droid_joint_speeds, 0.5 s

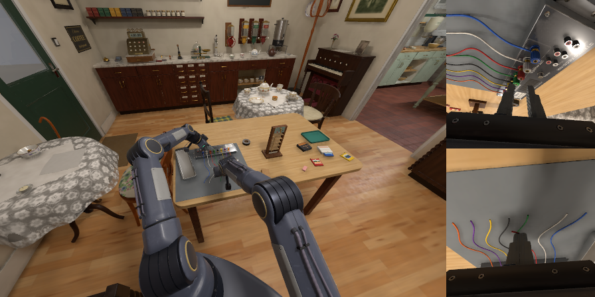R joints -51 78 -11 57 -11 31 14, 526 303 789, 37 33 -87, -67 74 0, 0. L joints 45 54 29 55 -6 48 -67, 656 462 823, 54 -32 -78, 51 86 0, 19. Torso joints 435. Camera 48 43 1457, 66 35 -66, 47 -88 0

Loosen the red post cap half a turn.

[0.00, 0.00, 0.00, 0.00, 0.00, 0.00, 0.00, 0.98, -0.08, 0.26, 0.09, -0.57, -0.05, 0.64, -0.46, 0.82, 0.000]
